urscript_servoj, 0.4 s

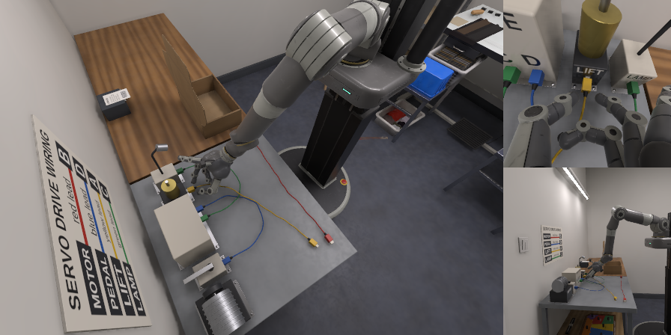R joints -21 69 -25 111 12 -44 123, 691 -72 847, 69 -18 -70, -11 -98 15, 28, tips 0 -27 175, 30 125 157, 0 25 178, -30 -25 119. Torso joints 912. Camera 800 399 1669, -33 -42 -84, -80 61 1
servoj([-0.3634, 1.2102, -0.4352, 1.9292, 0.2170, -0.7696, 2.1502])
rq_move(208)
set_thumb([0.000, -0.027, 0.175])
set_index([0.030, 0.125, 0.157])
set_middle([0.000, 0.025, 0.178])
set_ring([-0.030, -0.025, 0.119])
set_torso([0.912])

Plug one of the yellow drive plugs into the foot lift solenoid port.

servoj([-0.3616, 1.2098, -0.4344, 1.9286, 0.2148, -0.7685, 2.1509])
rq_move(240)
set_thumb([0.000, -0.017, 0.176])
set_index([0.030, 0.128, 0.154])
set_middle([0.000, 0.016, 0.179])
